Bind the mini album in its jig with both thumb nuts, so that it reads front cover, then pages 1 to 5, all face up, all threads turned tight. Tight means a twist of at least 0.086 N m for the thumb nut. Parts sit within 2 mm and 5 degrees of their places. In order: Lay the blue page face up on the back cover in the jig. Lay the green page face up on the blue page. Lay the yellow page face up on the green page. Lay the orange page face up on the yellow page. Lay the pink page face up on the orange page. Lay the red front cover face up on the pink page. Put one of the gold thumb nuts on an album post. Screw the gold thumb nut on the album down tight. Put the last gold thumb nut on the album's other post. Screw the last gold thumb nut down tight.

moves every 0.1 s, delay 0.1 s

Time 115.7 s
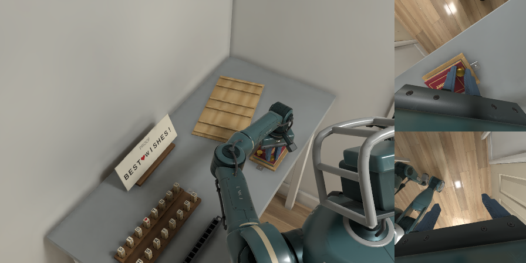C546 R644756459499600501556500583095e699670418 L565780489500600500401500490019e520715430

L500501500499534500500
hold
hold
L500501500500500500500
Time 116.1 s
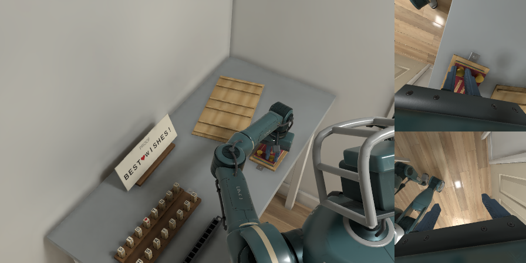C546 R644756459499600501556500583095e699670418 L565780489500600500408500540019e520715430

L500501500500500500510
L500501500500500500509
L500500500
hold
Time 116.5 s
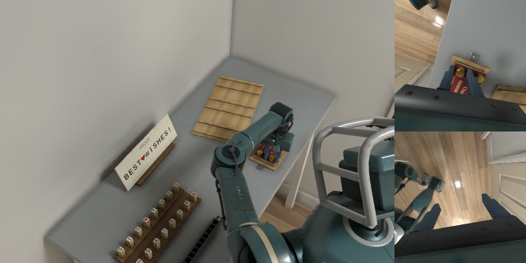C546 R644756459499600501556500583095e699670418 L565780489500600500409500541029e520716430

L500499500500495500500
L500499500500475500500
L500499500500454500500
L500499500500444500500
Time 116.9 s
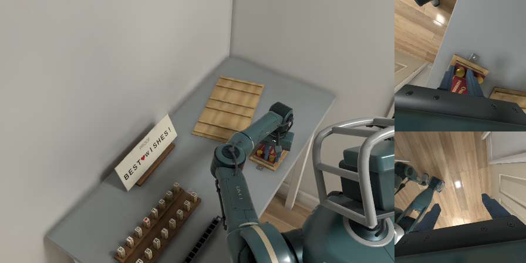C546 R644756459499600501556500583095e699670418 L565780489500600500403500526028e520715430

L500500500500441500500
L500500500500441500500e501495501
L500500501501441500500
L500500501501441501500
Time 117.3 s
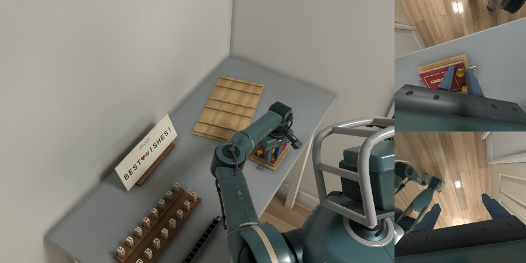C546 R644756459499600501556500583095e699670418 L565780489500600499417500445028e520715430

L499500500500441501500
L500500500500441500500
L500500500500441500500
L500500500500441500500
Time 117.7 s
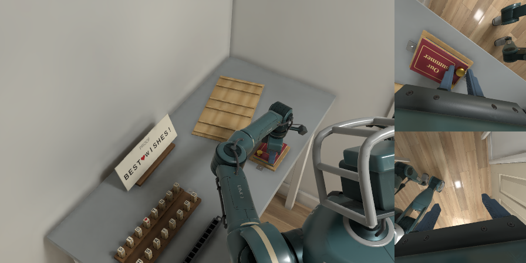C546 R644756459499600501556500583095e699670418 L565780489500600500489500401028e520714430

L500500500500441501500
L500500500500441501500
L500500500501441501500
L500500500501441501500
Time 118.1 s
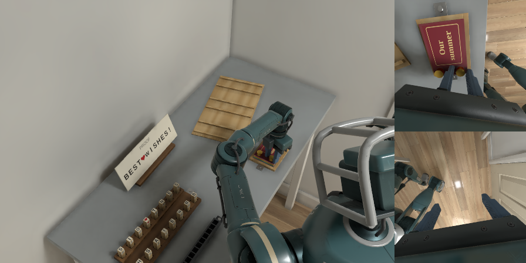C546 R644756459499600501556500583095e699670418 L565780489500600499569499428028e521713430

L500500500500441500500
L500500500500441500500
L500500500500441500500
L500500500500441501500
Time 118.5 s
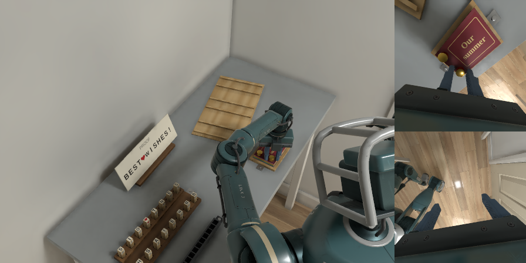C546 R644756459499600501556500583095e699670418 L565780489500600499600500507028e521712430

L499500500500441501500e502494500
L500500499500441501500
L500499500501441501500
L500500500500441500500
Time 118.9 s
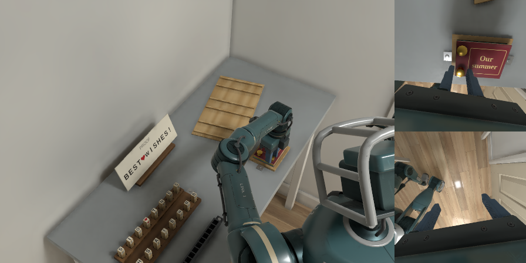C546 R644756459499600501556500583095e699670418 L564780489500600499559500581028e521710430

L500500500500445500500
L500500500500465500500
hold
hold
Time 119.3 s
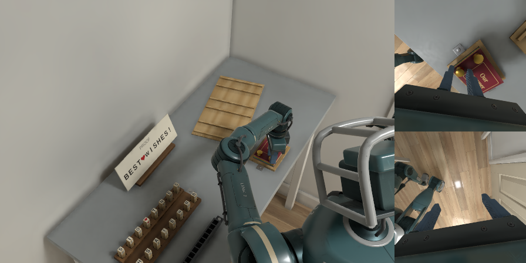C546 R644756459499600501556500583095e699670418 L565780489501600500490500600028e521709430

hold
L500500500500500500472
hold
hold
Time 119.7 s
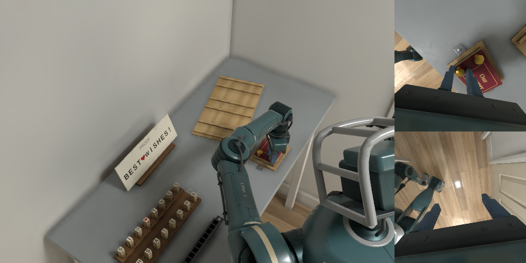C546 R644756459499600501556500583095e699670418 L565779489501600500488501599021e521709430

hold
hold
hold
L500500500500513500500
L500501500500536500500
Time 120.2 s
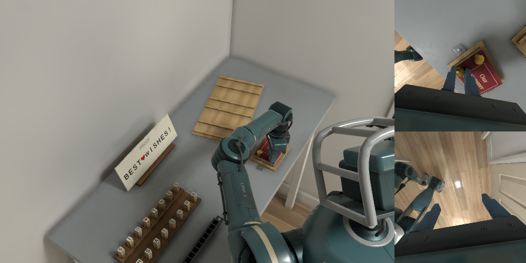C546 R644756459499600501556500583095e699670418 L565779489501600500490501600019e521709430

L500501500500553500500
L500501500500558500500
L500501500500559499500
L500501500500559499500
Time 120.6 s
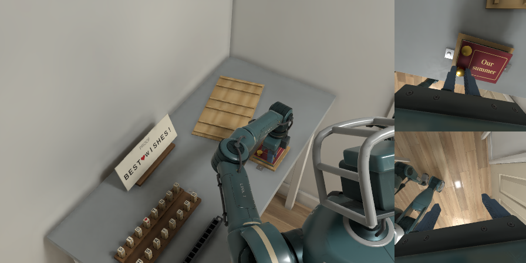C546 R644756459499600501556500583095e699670418 L565780489500600500562500579019e521710430

L500501500500559500500
L500501500500559500500
L500501500500559499500
L500501500499559499500
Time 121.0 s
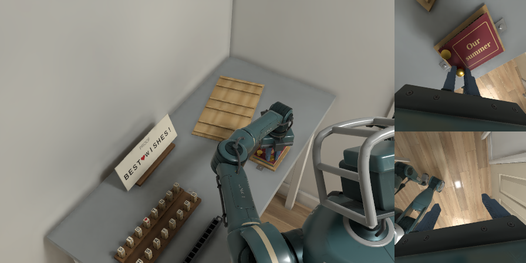C546 R644756459499600501556500583095e699670418 L565780489500600500600500503019e521712430

L500501500499559500500
L500501500500559499500
L500501500500559499500
L500501500500559499500
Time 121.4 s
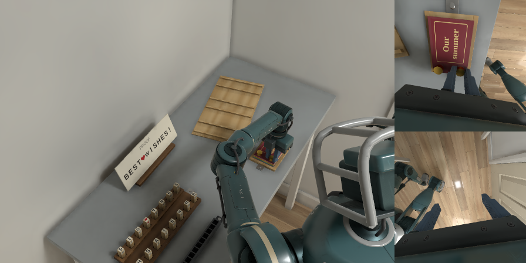C546 R644756459499600501556500583095e699670418 L565780489500600500567500426019e521713430

L500501500500559500500
L500501500499559500500
L500501500499559500500
L500501500500559499500
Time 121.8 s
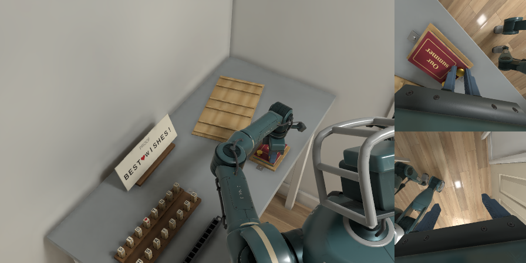C546 R644756459499600501556500583095e699670418 L565780489500600500486500401019e520714430

L500501500500559499500
L500501500500559500500
L500501500500559500500
L500501500499559500500
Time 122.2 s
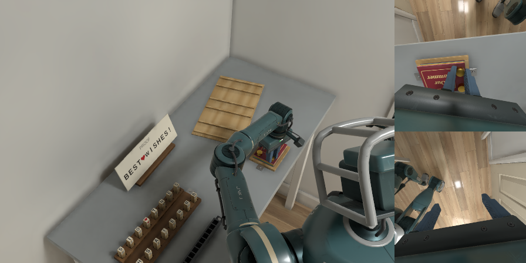C546 R644756459499600501556500583095e699670418 L565780489500600500415500447019e520715430

L500501500499559500500
L500501501500559499500
L500501501500546499500
L500501500500523500500
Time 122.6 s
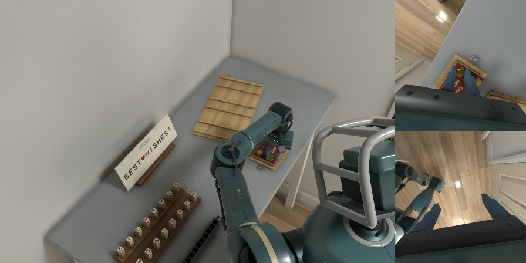C546 R644756459499600501556500583095e699670418 L564780489501600500404501529019e520715430

hold
hold
L500501500500500500510
L500501500500500500509
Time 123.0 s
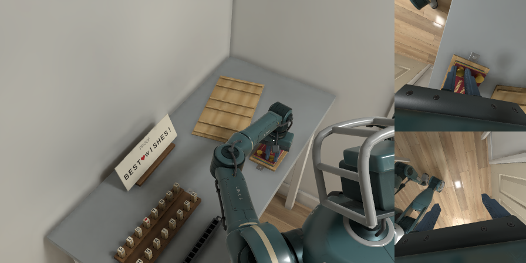C546 R644756459499600501556500583095e699670418 L564780489500600500409501540019e520716430

hold
hold
L500499500500495500500
L500499500500475500500
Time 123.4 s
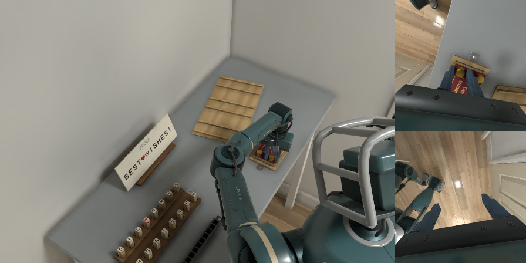C546 R644756459499600501556500583095e699670418 L564780489500600500408501540028e520716430

L500499500500454501500
L500500500500444501500
L500500500501442501500
L500500500501441500500e500494501
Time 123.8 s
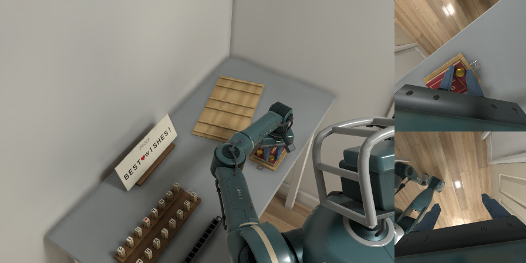C546 R644756459499600501556500583095e699670418 L564780489500600500403500475028e520715430

L500500500500440500500
L500500500500441500500
L500500500500441500500
L500500500501441501500
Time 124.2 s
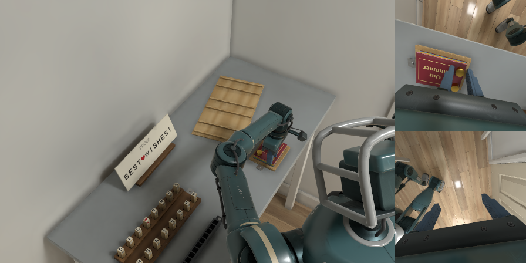C546 R644756459499600501556500583095e699670418 L564780489500600499457500410028e520714430

L500500500501441501500
L500500500500441500500
L500500500500441500500
L500500500500441501500
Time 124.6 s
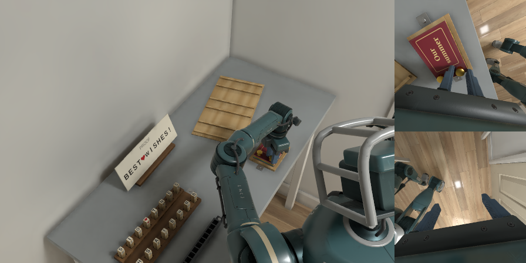C546 R644756459499600501556500583095e699670418 L564780489500600499542499409028e520713430

L500500500501441501500
L500500500501441500500
L500500500501441500500
L500500500500441500500
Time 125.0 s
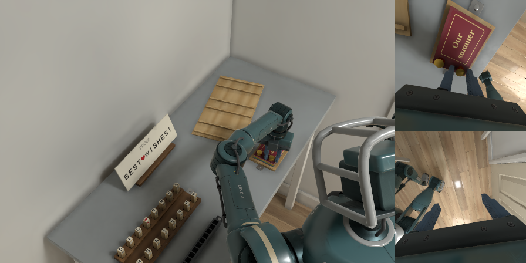C546 R644756459499600501556500583095e699670418 L564780489500600500597500474028e520712430

L500500500500441500500
L500500500500441501500
L500500500500441501500
L500500500500441501500
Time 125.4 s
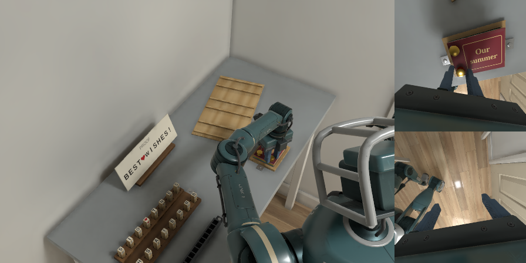C546 R644756459499600501556500583095e699670418 L565780489500600500582500557028e521712430

L500500500501441500500
L500500500501441500500e501492500
L499500500500445500500
L500500500500466500500
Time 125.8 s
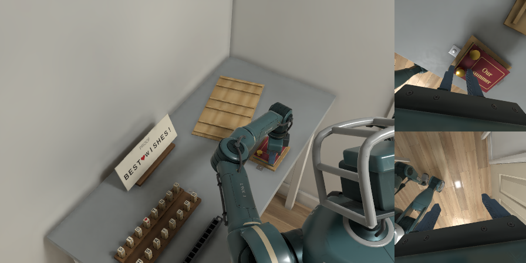C546 R644756459499600501556500583095e699670418 L564780489500600500509500600028e521710430

L500500500500488500500
hold
L500500500
L500500500500500500472
hold
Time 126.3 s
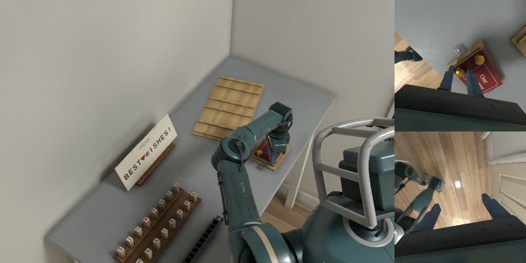C546 R644756459499600501556500583095e699670418 L564780489500600500489500599028e521709430

hold
hold
L500500500500504500500
L500501500500524500500
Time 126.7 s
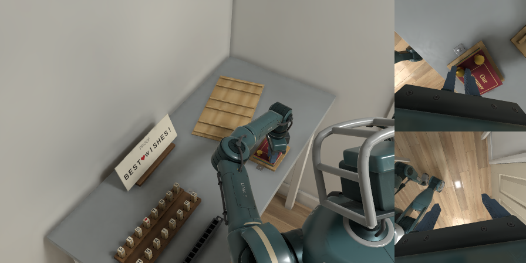C546 R644756459499600501556500583095e699670418 L564780489500600500489500599019e521709430

L500501500500546500500
L500501500499557500500
L500501500499559500500
L500501500499559500500
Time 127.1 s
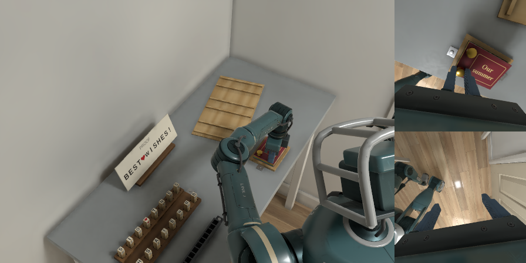C546 R644756459499600501556500583095e699670418 L564780489500600500544500590019e521710430

L500501500500559500500
L500501500500559499500
L500501499499559499500
L500501500499559500500
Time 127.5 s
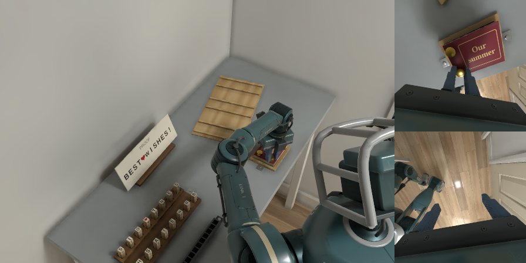C546 R644756459499600501556500583095e699670418 L565780489500600500597500524019e521711430

L500501500500559500500
L500501500500559499500
L500501500499559499500
L500501500499559500500
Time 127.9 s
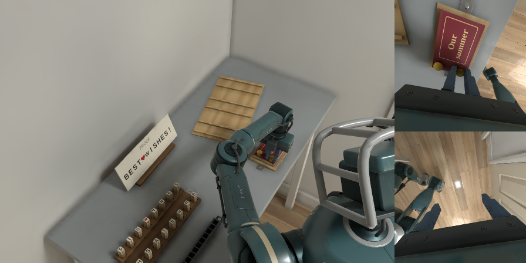C546 R644756459499600501556500583095e699670418 L565780489500600500581500441019e520713430

L500501500500560500500
L500501500500560499500
L500501500499559499500
L499501500499559500500
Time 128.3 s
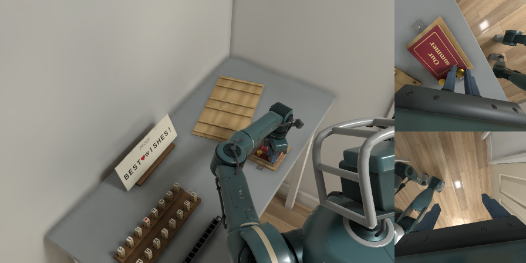C546 R644756459499600501556500583095e699670418 L565780489500600500507500400019e520714430

L499501500500559500500
L500501500500559500500
L500501500499559500500
L500501500499559500500
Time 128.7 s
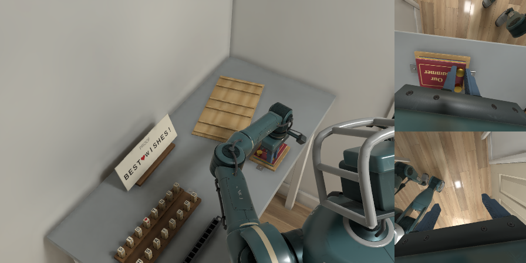C546 R644756459499600501556500583095e699670418 L564780489500600500428500431019e520715430

L500501500499559500500
L500501501500559500500
L500501501500555500500
L500501500500535500500
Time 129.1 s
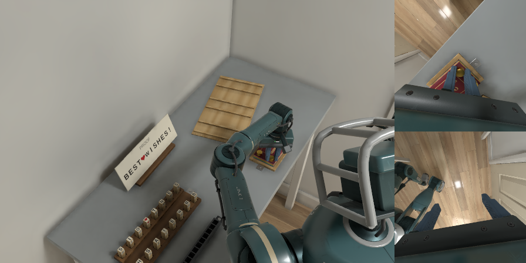C546 R644756459499600501556500583095e699670418 L564780489500600500401500511019e520715430

L500501500500513500500
hold
hold
L500501500500500500510
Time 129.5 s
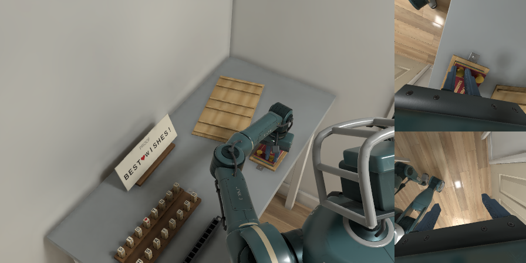C546 R644756459499600501556500583095e699670418 L564780489500600500409500541019e520716430

L500501500500500500509
hold
hold
L500499500500496500500
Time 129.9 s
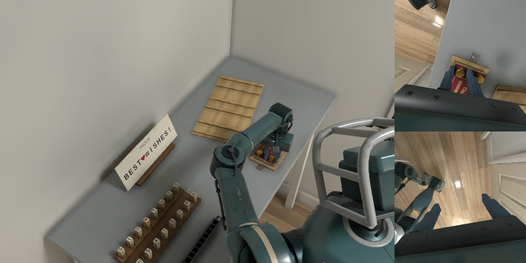C546 R644756459499600501556500583095e699670418 L564780489500600500409500541028e520716430

L500499500500476500500
L500499500500454500500
L500499500500443500500
L500500500500441500500
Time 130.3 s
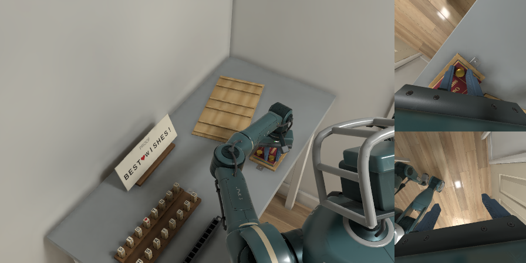C546 R644756459499600501556500583095e699670418 L564780489500600500400500497028e520716430

L500500500500441500500
L500500500501442501500e500496500
L500500500501442501500
L501500500500441500500
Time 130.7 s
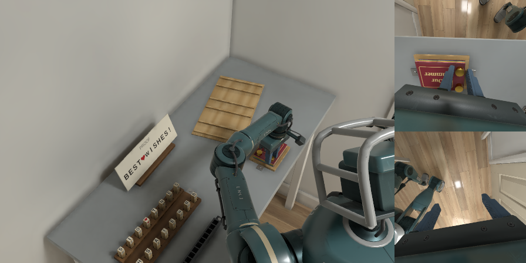C546 R644756459499600501556500583095e699671418 L564780489500600500438500422028e520715430

L500500501500441500500
L500500500501441501500
L500500500501441501500
L500500500500441500500
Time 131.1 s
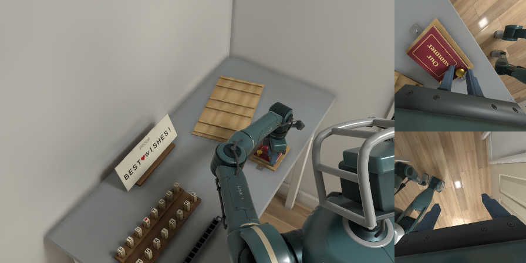C546 R644756459499600501556500583095e699671417 L564780489500600500520500402028e520714430

L500500500500441500500
L500500500501441501500
L500500500501441501500e500494500
L500500500501441500500
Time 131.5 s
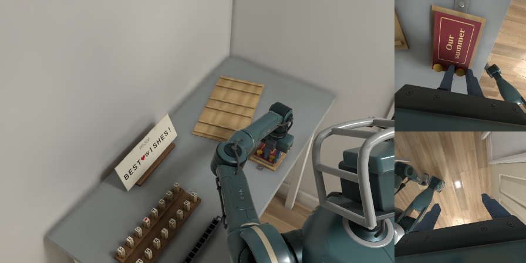C546 R644756459499600501556500583095e699671417 L564780489500600500588500452028e521713430

L500500500500441500500
L500501500500441500500
L500500500501442501500
L500499500501442501500
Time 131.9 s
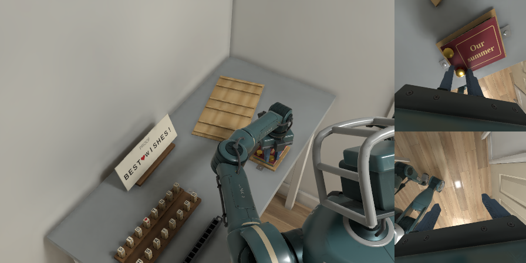C546 R644756459499600501556500583095e699670418 L564780489500600500593500537028e521712430

L500499500500441500500
L500500500500441500500
L500501500500441500500
L500500500500445501500
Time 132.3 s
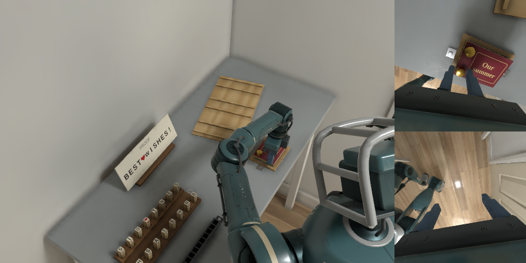C546 R644756459499600501556500583095e699670418 L564780489500600500532500595028e521711430

L500500500500465501500
L500500500500487500500
hold
hold
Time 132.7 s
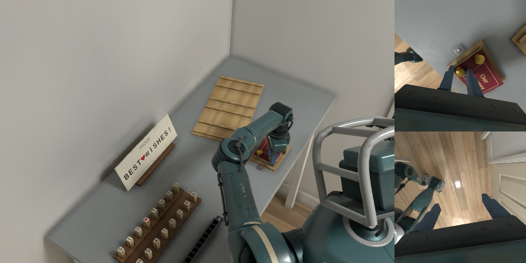C546 R644756459499600501556500583095e699670418 L565780489500600499490501600028e522710430

L500500500500501500472
hold
hold
hold
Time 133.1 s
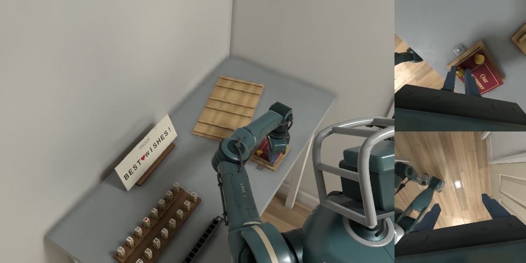C546 R644756459499600501556500583095e699670418 L565780489500600499491501600019e522710430

L500500500500504500500
L500501500500524500500
L500501500500546500500
L500501500500556500500
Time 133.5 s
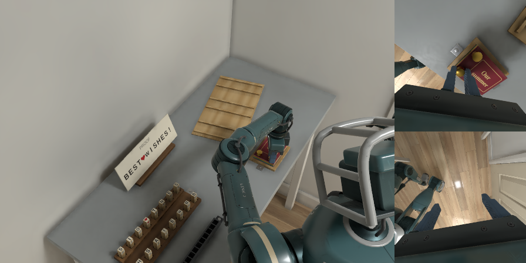C546 R644756459499600501556500583095e699670418 L565780489500600500515500599019e521710430

L500501500500558499500
L500501500499559499500
L500501500499560500500
L500501500500559500500
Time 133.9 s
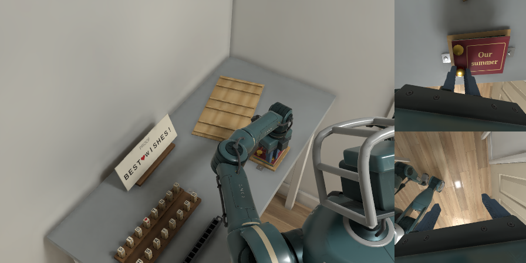C546 R644756459499600501556500583095e699670418 L564780489500600500585500553019e521712430

L500501500500559500500
L500501500499559500500
L500501500499559499500
L500501500499559499500
